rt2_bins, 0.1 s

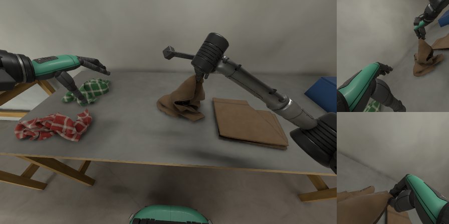R 597 -99 213, 37 -8 -92, 89 -27 38, 0, tips 16 36 124, 22 50 125, 5 49 126, -12 47 122, -28 88 110. L 469 262 241, 35 -22 -91, -80 43 -42, 96, tips 15 12 123, 21 -106 124, 4 -106 125, -13 -107 122, -28 -104 102. Base. Head 3 36. Camera 165 5 445, 69 4 -72, 5 -100 -1

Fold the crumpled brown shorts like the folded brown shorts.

0 128 130 137 125 121 134 255 128 128 128 128 128 128 128 128 128 128 128 128 128 128 128 128 135 130 126 123 123 0 128 128 128 128 128 128 128 128 128 128 128 128 128 128 128 128 128 128 128 128
